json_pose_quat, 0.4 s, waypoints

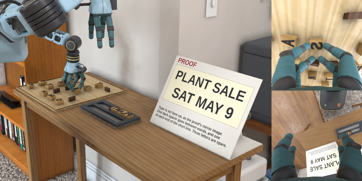R 343 -279 426, 0 0 -100, 0 100 0, 112, tips 19 -66 131, 19 66 131, -19 66 131, -19 -66 131. L 349 388 39, -3 6 -100, -88 -48 0, 29, tips 18 22 131, 19 -23 131, -19 -11 128, -19 11 128. Base. Camera 47 -1586 736, 28 90 -34, 95 -30 0
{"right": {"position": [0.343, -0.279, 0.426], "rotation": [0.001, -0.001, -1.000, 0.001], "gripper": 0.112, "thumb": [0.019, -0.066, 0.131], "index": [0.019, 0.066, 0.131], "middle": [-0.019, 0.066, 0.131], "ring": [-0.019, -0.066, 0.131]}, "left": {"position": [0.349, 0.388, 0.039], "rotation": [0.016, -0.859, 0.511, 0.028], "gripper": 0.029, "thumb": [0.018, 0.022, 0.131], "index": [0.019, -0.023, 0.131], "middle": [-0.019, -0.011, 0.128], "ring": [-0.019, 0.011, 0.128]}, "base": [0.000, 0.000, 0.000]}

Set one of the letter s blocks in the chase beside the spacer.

{"left": {"position": [0.368, 0.342, 0.078], "rotation": [0.029, -0.853, 0.520, 0.022], "gripper": 0.015, "thumb": [0.018, 0.019, 0.130], "index": [0.019, -0.017, 0.130], "middle": [-0.019, -0.019, 0.130], "ring": [-0.019, 0.019, 0.130]}}
